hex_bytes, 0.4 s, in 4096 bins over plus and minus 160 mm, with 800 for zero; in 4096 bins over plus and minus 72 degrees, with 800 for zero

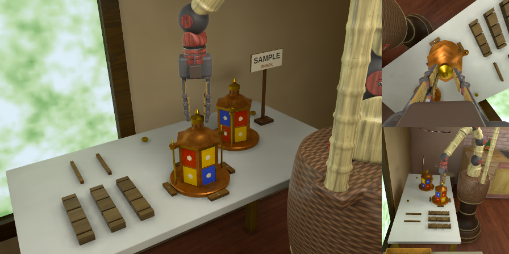R -2 427 974, 0 100 0, -100 0 0, 40. Base. Camera 1444, -2 43 90, 100 5 0

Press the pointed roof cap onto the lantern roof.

7FA80A8387FD7FB800C43800800800
